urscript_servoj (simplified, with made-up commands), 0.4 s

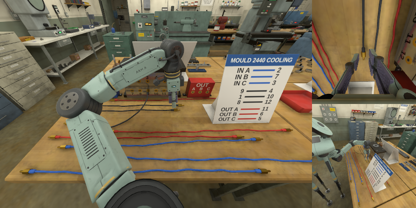R joints -31 102 65 108 -113 -102 22, 609 -209 61, -4 -14 -99, 96 -27 0, 26. Torso joints 539. Base. Head -14 41. Camera 238 -21 406, 73 -19 -66, -25 -97 0
servoj([-0.5428, 1.7761, 1.1402, 1.8775, -1.9737, -1.7747, 0.3926])
rq_move(200)
set_torso([0.539])
set_base([0.000, 0.000, 0.0000])
set_head([-0.2511, 0.7206])

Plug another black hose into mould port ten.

servoj([-0.5520, 1.7768, 1.1584, 1.8901, -1.9692, -1.7527, 0.3856])
set_torso([0.538])
set_base([0.000, 0.000, 0.0001])
set_head([-0.2519, 0.7181])
